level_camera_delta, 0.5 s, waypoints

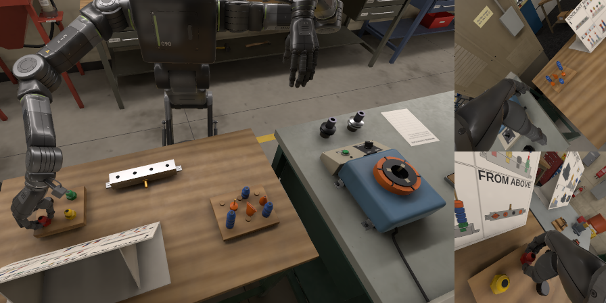R -522 759 312, 0 100 0, -68 0 -74, 19, tips 15 31 124, 23 65 125, 6 63 124, -10 40 63, -21 39 57. L 210 417 647, 0 100 0, -7 0 100, 96, tips 15 12 123, 21 -106 124, 4 -106 125, -13 -107 122, -28 -104 102. Base. Camera 1640, 4 78 62, 100 -6 0

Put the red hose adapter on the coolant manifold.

R502479501500495500485t501513496i499491497m500494498r500501495l500501496 L500500500500500500500
